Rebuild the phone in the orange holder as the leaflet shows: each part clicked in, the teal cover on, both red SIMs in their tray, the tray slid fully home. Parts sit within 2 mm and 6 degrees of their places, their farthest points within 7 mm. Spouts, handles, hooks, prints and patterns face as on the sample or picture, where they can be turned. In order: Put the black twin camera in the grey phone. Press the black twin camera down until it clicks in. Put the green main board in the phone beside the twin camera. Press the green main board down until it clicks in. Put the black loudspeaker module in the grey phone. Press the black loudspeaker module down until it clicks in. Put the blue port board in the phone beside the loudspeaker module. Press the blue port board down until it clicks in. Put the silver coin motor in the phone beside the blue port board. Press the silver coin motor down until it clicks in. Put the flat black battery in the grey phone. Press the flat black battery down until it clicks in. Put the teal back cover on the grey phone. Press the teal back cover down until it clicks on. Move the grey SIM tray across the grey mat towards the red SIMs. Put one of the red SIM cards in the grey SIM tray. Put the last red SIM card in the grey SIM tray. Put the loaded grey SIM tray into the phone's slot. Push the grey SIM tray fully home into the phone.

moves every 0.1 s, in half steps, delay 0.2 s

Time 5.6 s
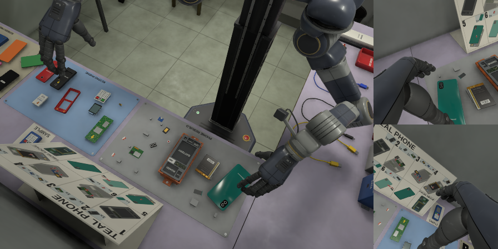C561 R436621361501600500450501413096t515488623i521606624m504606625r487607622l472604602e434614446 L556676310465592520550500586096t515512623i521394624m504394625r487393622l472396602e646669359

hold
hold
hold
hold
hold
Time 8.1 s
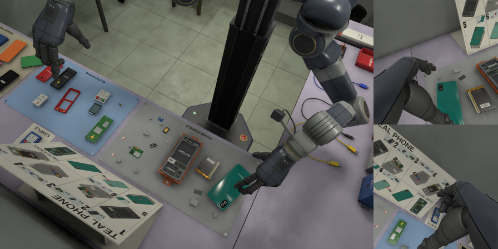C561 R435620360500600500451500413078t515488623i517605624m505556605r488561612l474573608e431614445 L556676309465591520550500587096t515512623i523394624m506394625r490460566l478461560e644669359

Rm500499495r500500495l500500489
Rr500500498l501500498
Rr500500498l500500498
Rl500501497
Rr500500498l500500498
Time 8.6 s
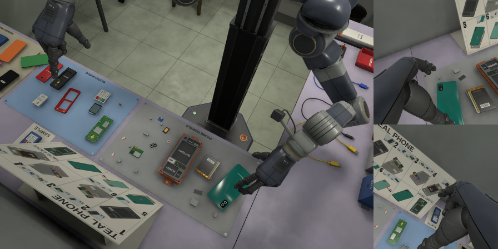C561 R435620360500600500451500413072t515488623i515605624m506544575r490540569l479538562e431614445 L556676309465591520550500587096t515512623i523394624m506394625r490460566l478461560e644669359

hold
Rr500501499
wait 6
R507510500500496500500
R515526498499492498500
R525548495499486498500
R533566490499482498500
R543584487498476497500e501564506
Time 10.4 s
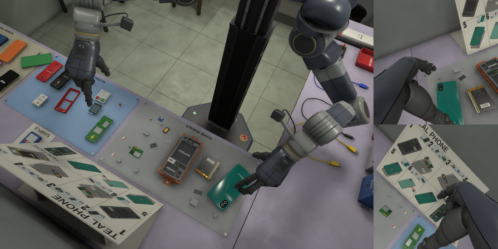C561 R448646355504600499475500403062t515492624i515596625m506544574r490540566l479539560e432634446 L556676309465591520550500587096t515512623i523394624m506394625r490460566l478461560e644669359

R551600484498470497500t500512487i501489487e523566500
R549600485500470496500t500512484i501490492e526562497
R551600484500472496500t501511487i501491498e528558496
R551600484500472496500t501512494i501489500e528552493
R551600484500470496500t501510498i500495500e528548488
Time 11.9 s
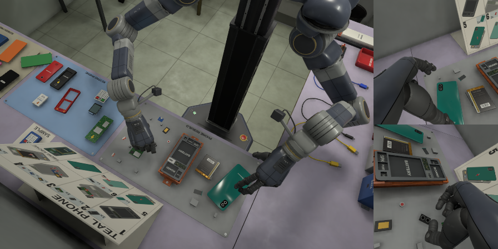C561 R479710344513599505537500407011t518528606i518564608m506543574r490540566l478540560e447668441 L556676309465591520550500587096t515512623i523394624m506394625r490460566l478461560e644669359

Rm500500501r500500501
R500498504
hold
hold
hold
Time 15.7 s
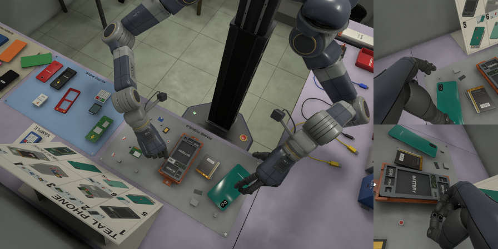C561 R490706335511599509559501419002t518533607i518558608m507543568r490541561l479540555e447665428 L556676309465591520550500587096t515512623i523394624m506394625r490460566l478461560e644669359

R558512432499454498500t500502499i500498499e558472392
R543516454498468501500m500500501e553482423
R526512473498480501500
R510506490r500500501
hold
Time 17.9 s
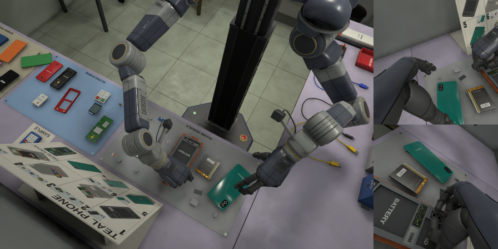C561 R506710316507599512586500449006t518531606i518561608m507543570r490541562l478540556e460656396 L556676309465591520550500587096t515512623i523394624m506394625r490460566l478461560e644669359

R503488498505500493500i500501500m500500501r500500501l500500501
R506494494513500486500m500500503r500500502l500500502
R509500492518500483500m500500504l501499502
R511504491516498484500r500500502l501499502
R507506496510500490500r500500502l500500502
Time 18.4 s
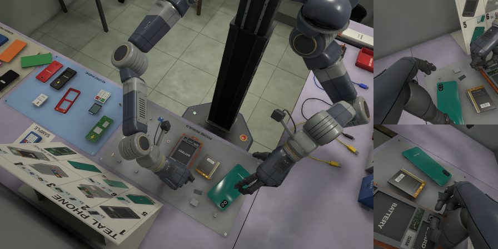C561 R507708315514597518586498449006t518531606i518562608m507543572r490541563l478540557e463655393 L556676309465591520550500587096t515512623i523394624m506394625r490460566l478461560e644669359

R501508502502500496500
R498512504
R500516504
R500520504
R500520504t499499502
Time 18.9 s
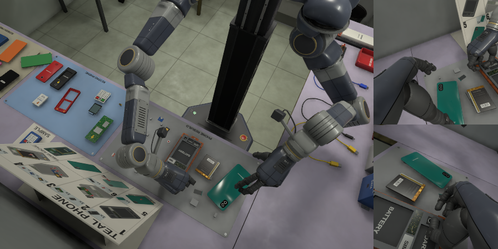C561 R508710314520595524586495449005t518532605i518562608m507543574r490541566l478539559e468654388 L556676309465591520550500587096t515512623i523394624m506394625r490460566l478461560e644669359

R502520503
Rt498498504
Rt497497504
Rt496497505
hold
R503520505
R503524505t495496506
R502530503
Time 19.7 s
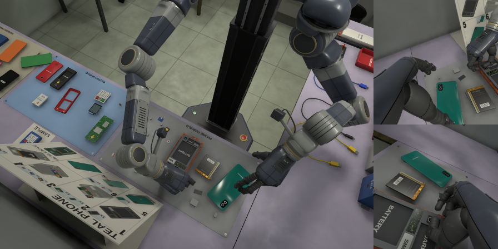C561 R508710314520595524586495449005t519533604i518562608m507543574r490541566l478539559e469654388 L556676310465591520550500587096t515512623i523394624m506394625r490460566l478461560e644669359

R502534503t494495507
R503538505
R503540505t493495507
Rt493495508
Rt492494508
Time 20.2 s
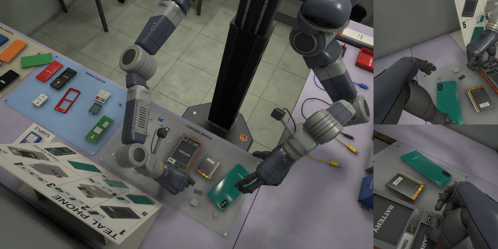C561 R508710314520595524586495449005t519533604i518562608m507543574r490541566l478539559e470654387 L556676310465591520550500587096t515512623i523394624m506394625r490460566l478461560e644669359

hold
Rt491493508
R503536505
R503514505t490493508
R501494506
R495490507501504497500e479500515
R485492511499512498500t494490504i499504500
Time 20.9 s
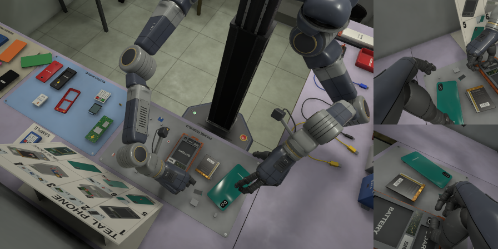C561 R509709314519595524586496449006t516531608i518562608m507543574r490541566l478539559e469654387 L556676310465591520549500587096t515512623i523394624m506394625r490460566l478461560e644669359

R468492521498524501500t495483500i498512499
R454492532498538501500t497483499i498511500
R438494541500554500500t503491497
R428494547501564502500t507502496
R424496549501570502500t507506496e448526613
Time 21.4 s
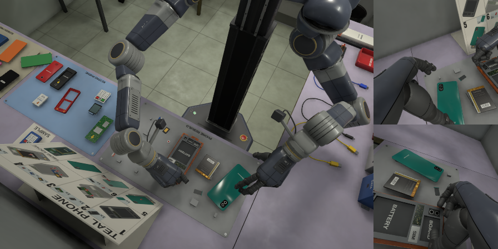C561 R501707318523595519572496431029t508514611i517573608m507543574r490541566l478539559e459657398 L556676309465591520550500587096t515512623i523394624m506394625r490460566l478461560e644669359

R423498547501570502500
R424500549501570502500
R424502549503570501500
R425506546503572501500
R427510545503570501500e514528573
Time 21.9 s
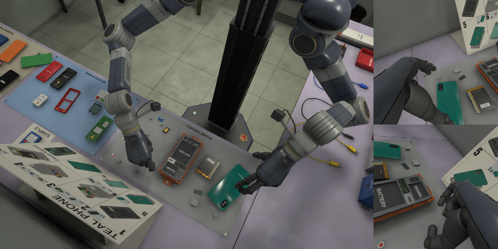C561 R480707330529596502515498401025t516519606i516574608m507543574r490541566l478539559e447665428 L556676309465591520550500587096t515512623i523394624m506394625r490460566l478461560e644669359

R434514541503562501500e521528560
R442516536503554501500e527528542
R459512526503540501500e521522525
R475508517503524501500
R489504509
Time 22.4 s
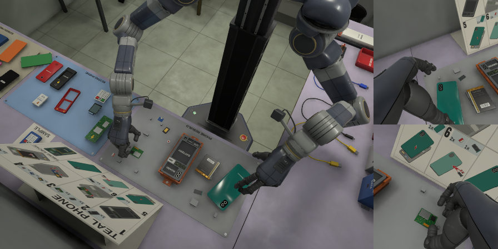C561 R462710340526596487458499409024t516519606i516574608m507543574r490541566l478539559e452673448 L556676309465591520550500587096t515512623i523394624m506394625r490460566l478461560e644669359

R498500504501502502500
hold
R501500502
hold
hold
R501500502
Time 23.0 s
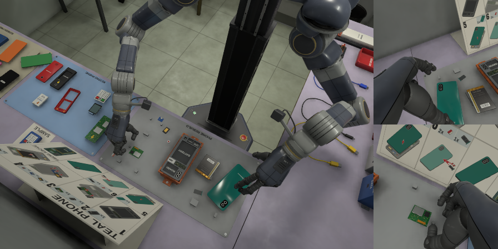C561 R460711342524596487452500412024t516519606i516574608m507543574r490541566l478539559e453675449 L556676309465591520550500587096t515512623i523394624m506394625r490460566l478461560e644669359

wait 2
R506506499
R513512495
R520522491
R525528488
R522530490
R515524494
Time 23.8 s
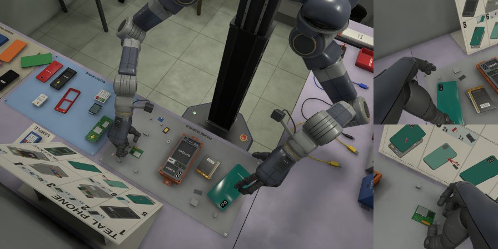C561 R462713340524596487452500412024t516519606i516574608m507543574r490541566l478539559e455676448 L556676309465591520550500587096t515512623i523394624m506394625r490460566l478461560e644669359

R508516498
R501508502
Rt501501500
hold
R500506500t501503500i501496500
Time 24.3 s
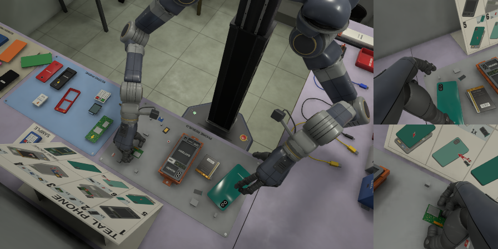C561 R466719338524596487452500412024t516519606i516574608m507543574r490541566l478539559e457679446 L556676309465591520550500587096t515512623i523394624m506394625r490460566l478461560e644669359

Rt500504500i501495500
hold
R499504503i500495501
Rt500504501i500496501
Ri500495501
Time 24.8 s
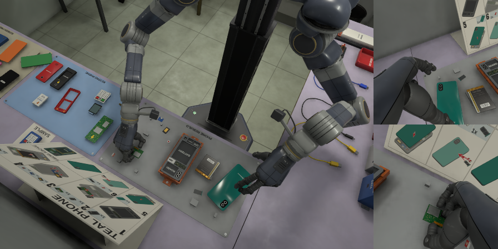C561 R466719338524596487452500412020t517522606i517569607m507543574r490541566l478539559e457679446 L556676309465591520550500587096t515512623i523394624m506394625r490460566l478461560e644669359

Rt499501500i500499499
Rt499502499i500498498m500500498r500500498l501500498
Rm500500497r500500497
Rm500500497l501500497
Rm500500497r500500497
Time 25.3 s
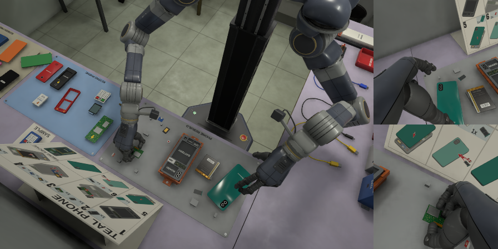C561 R466719338524596487452500412018t517523606i517568608m507543573r490541565l478539559e457679446 L556676309465591520550500587096t515512623i523394624m506394625r490460566l478461560e644669359

hold
Rt499501500m500500497r499501498l500501498
hold
R501500502i500497500
R503494501t499500500
R515480494m500500501
R529462486l500500501e490490476
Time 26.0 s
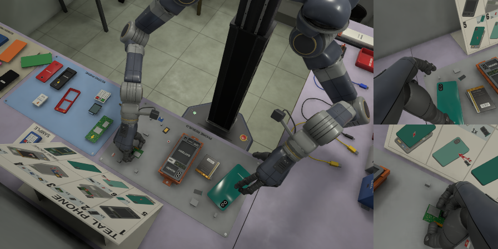C561 R466719338524596487452500412017t517523606i517568608m507543567r490541561l479540555e457679446 L556676309465591520550500587096t515512623i523394624m506394625r490460566l478461560e644669359

R549452476e489488458
R566452466i500499499r500500501e494488441
R582466457m500500501e502492427
R590480452e511492420
R587494454t500502499i500497499e519494424
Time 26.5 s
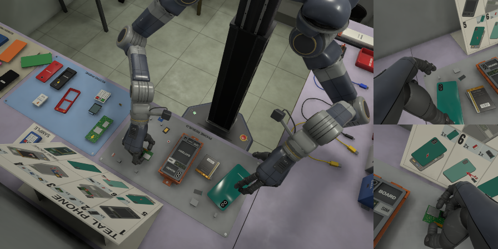C561 R478709331524596487452500412018t517522606i517567608m507543568r490541561l478540556e456677437 L556676309465591520550500587096t515512623i523394624m506394625r490460566l478461560e644669359

R576502460498502501500e523494436
R556506472
R532504484
R513502495
hold
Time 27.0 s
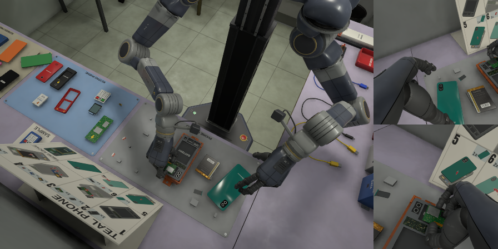C561 R497708320523596487451500413017t517523606i517568608m507543569r490541562l478540556e460675419 L556676309465591520550500587096t515512623i523394624m506394625r490460566l478461560e644669359

R499498503499500498500
hold
R499500503
R499502503m500500501
R497506502i501498499r500500501l501499501
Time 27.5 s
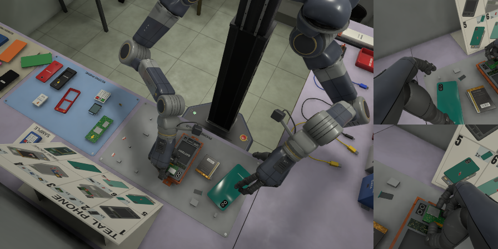C561 R498708320524596486451500413017t517523606i517568608m507543569r490541562l478540556e461675418 L556676309465591520550500587096t515512623i523394624m506394625r490460566l478461560e644669359

R497506502
R499504503502500499500t500501500i500498500
R499502503t500499500i500499500l500501500
Ri499500500r500500499l500501499
Rt500497500i500502500
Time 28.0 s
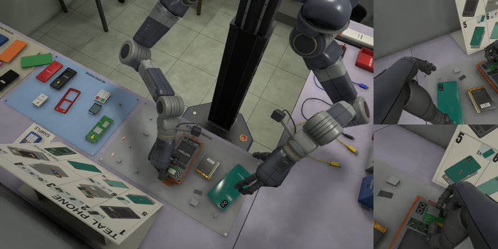C561 R498710320524596487451500413017t517523606i517568608m507543570r490541562l479539557e461676418 L556676309465591520550500587096t515512623i523394624m506394625r490460566l478461560e644669359

Ri500503500
Rt500499500
Rt500501500
Ri499502500
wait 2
R499494503
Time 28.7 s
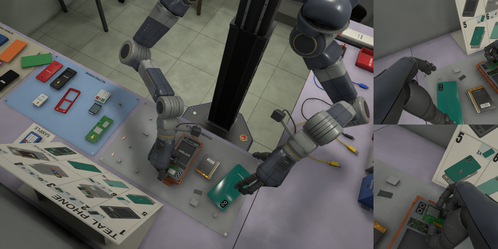C561 R498710320524596487451501413020t517522606i517571608m507543570r490541562l478540556e461676418 L556676309465591520550500587096t515512623i523394624m506394625r490460566l478461560e644669359

R500488500
R495490491496500500500i500502500m500500501r500500501l500500501
R490494483491500501500i500501500m500500502r500500502l500500502
R485500479490500499500m500500503
R488502479493500500500r500500502
R493506488496500500500m500500502r500500502l500500501
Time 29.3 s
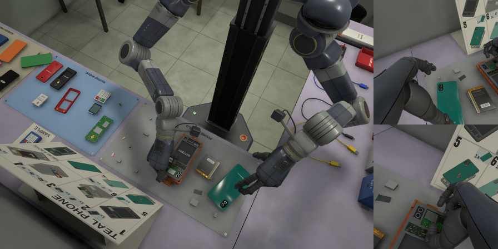C561 R497708317524596484451498413021t517522606i517573608m507543571r490541562l478540557e461675418 L556676309465591520550500587096t515512623i523394624m506394625r490460566l478461560e644669359

R498508497
R499514503
R499518503r500499501l501499501e499502503
R499522503t499500501e499502503
R498522501
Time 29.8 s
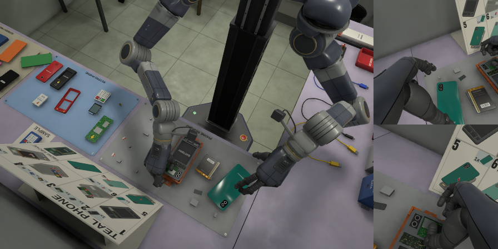C561 R495710314524595480451495413021t518522606i517573608m507543574r490541565l478540558e462676418 L556676309465591520550500587096t515512623i523394624m506394625r490460566l478461560e644669359

Rt498499502
Rt497499503
Rt497498503
hold
R498518501t496498504
R499506503
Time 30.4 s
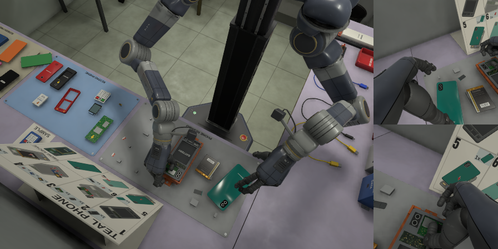C561 R495710314525595481451495413021t518522605i517573608m507543574r490540566l479539559e461675418 L556676310465591520550500587096t515512623i523394624m506394625r490460566l478461560e644669359

R499492503t495498504
R499490505498496501500
R499490514497490499500t499504500i501496500
R498488529499478498500t503506498i501495500
R495488540499464498500i500495500
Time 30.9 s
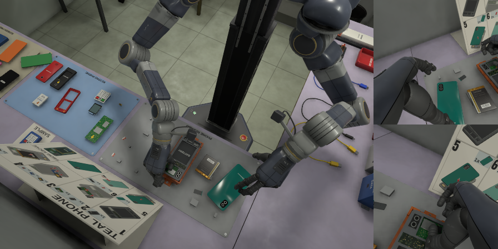C561 R495709314525595482453495412022t514521609i517573608m507543574r490540566l479539559e461675418 L556677309465591520550500587096t515512623i523394624m506394625r490460566l478461560e644669359

R489490553501450497500i500496500e455478549
R488494563502440496500e448466551
R486496568502436496500t500501500e452462544
R487498570502434496500t499498499i500498499
R489500569504432495500t500503498i501494497m500500498r500500498l500500499
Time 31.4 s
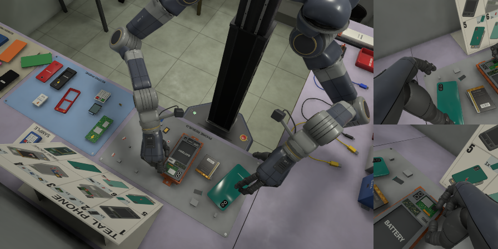C561 R493707328532595495493497400013t517527606i517566608m507543574r490540566l479539559e452671429 L556676309465591520550500587096t515512623i523394624m506394625r490460566l478461560e644669359

R491500568504432495500t500500499i500498499m499500500r500501500l500500501
R491504568502432496500t501505499i501496499m500500499r500500499l500500499
R494508569503434498500t500500501i499504502m500500502r500500501l500500501
R495512563506440499500
R496512553506448499500
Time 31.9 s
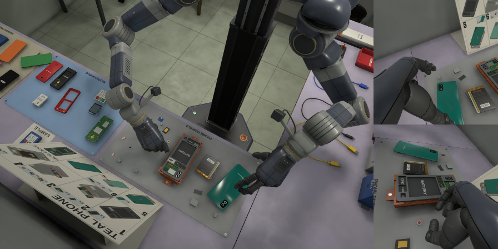C561 R491708347531593517553498415008t517529605i518562606m506543573r490540565l478539559e446665435 L556676309465591520550500587096t515512623i523394624m506394625r490460566l478461560e644669359

R496508537503462498500i500501500e494486482
R498506524502476499500
R499504514
R500500507501496502500
R499498503
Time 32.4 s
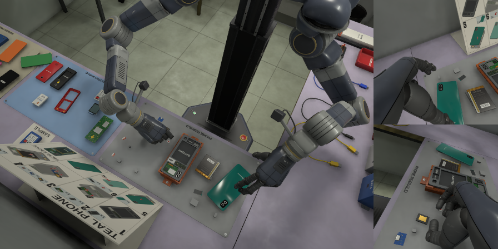C561 R489710358524592530579499439011t517528606i518566608m506543575r490540566l478539560e444663432 L556676309465591520550500587096t515512623i523394624m506394625r490460566l478461560e644669359

R500500500500500500500
hold
R501500502
R503504505
R506514510
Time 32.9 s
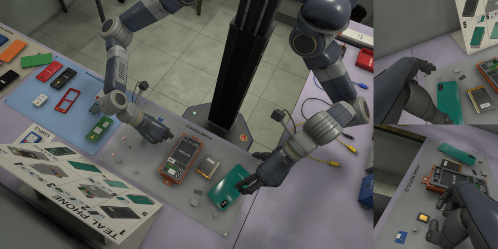C561 R489710358523592530580500440011t517528606i518566608m506543575r490540566l478539560e444663432 L556676309465591520550500587096t515512623i523394624m506394625r490460566l478461560e644669359

R508524514
R511530515500498500500
R510530513
R506526510
R501516506
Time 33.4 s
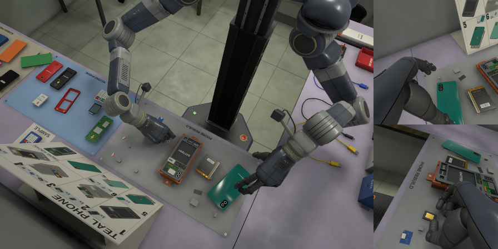C561 R491716360523592531580500441011t517528606i518566608m506543575r490540566l478539560e446666434 L556676309465591520550500587096t515512623i523394624m506394625r490460566l478461560e644669359

R499508503
hold
R501504502t500499501
Rt500503501i500496500
Rt500504501
Ri500496501
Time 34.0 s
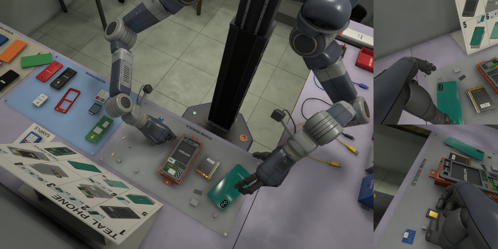C561 R492719361523592531580500440011t518529606i518565607m506543575r490540566l478539560e447667435 L556676309465591520550500587096t515512623i523394624m506394625r490460566l478461560e644669359

Ri500496501
Rt499502500i500496500
Rt499502500i500495500
Rt499500499i500499499m500500499
Rt500501499i501498499m500500497r500500497l501500498
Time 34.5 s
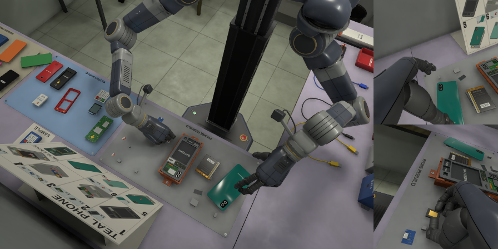C561 R492718361523592530580500440005t518532606i518560608m506543575r490540566l478539560e447667435 L556676309465591520550500587096t515512623i523394624m506394625r490460566l478461560e644669359

hold
Rt500502500i500497500m500500497r500500497l501500497
Rm500500497r500500497
Ri500497499m500500497l500500498
hold
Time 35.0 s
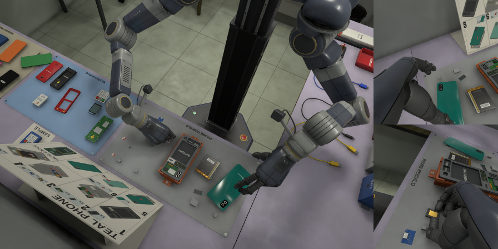C561 R492719361523592530580500440005t518532606i518560608m506543571r490540563l479539557e447667435 L556676309465591520550500587096t515512623i523394624m506394625r490460566l478461560e644669359

Rm500501498r500501498l500501498
R499500503500502500500
R501496502500504500500r500501500
R510482497500514500500t499501499
R518468492500528500500i500498499m500500501l500500501e495498519
R529458486500544500500e496500530
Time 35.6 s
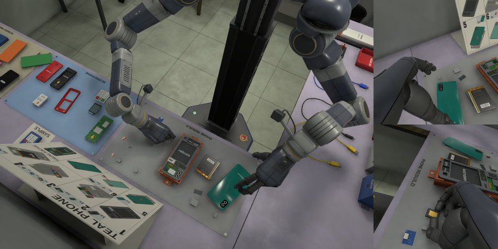C561 R492718361524592530579500438005t518532607i518560608m506544568r490541560l479540554e447668435 L556676309465591520550500587096t515512623i523394624m506394625r490460566l478461560e644669359

R536454482500558500500e502506536
R544462479500566500500r500500501
R545474478500570500500
R547486477500572500500
R549494476500572500500
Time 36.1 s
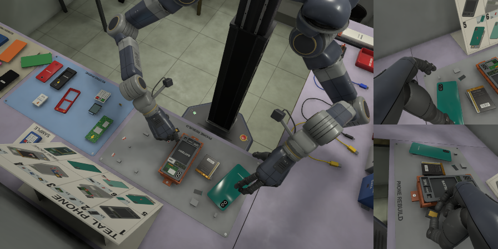C561 R501708355534593516540500408005t518532606i518560608m506544568r490541561l478540555e448669443 L556676309465591520550500587096t515512623i523394624m506394625r490460566l478461560e644669359

R550500475499572498500
R549504476497570499500
R543504478498564501500
R536506482501556502500
R525508488501540502500m500499501l501499501
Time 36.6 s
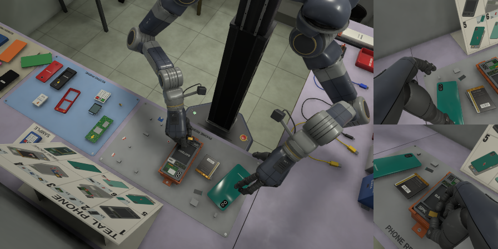C561 R515707347537592490476499403005t518532606i518560608m506544568r490541562l478540555e463683445 L556676309465591520550500587096t515512623i523394624m506394625r490460566l478461560e644669359

R513506495501526502500
R504502500
hold
hold
hold
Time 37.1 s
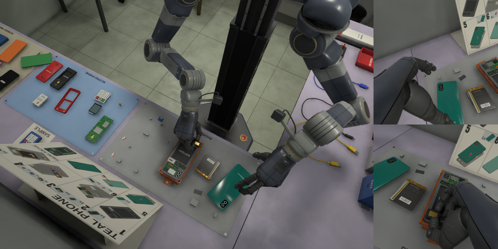C561 R519708344533593481451500413004t518532606i518560608m507543569r490541562l479539556e479691441 L556676309465591520550500587096t515512623i523394624m506394625r490460566l478461560e644669359

R498502504500504500500
R499504505501506497500i500498500
R499506505501504497500m500500501
Rt501500500i500499500
R499502503t501500500m500501500
Rt500499500i500501499m500500499
